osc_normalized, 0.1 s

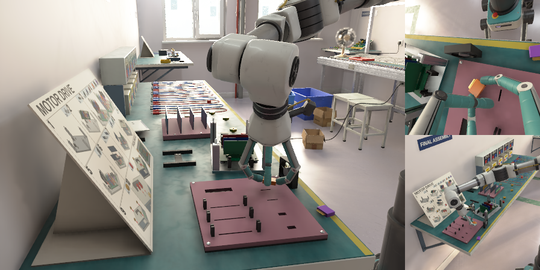R 532 29 48, -25 -43 -87, 42 76 -50, 37, tips 0 34 176, 23 10 201, -15 7 199. Base. Camera 852 605 361, -27 -91 -32, -96 29 -1

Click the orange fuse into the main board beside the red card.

[0.008, 0.013, -0.004, 0.122, -0.026, 0.032, 0.75, 0.000, 0.000, 0.000, 0.000, 0.000, 0.000, 0.000, 0.000, 0.000, 0.000, 0.000, 0.000]
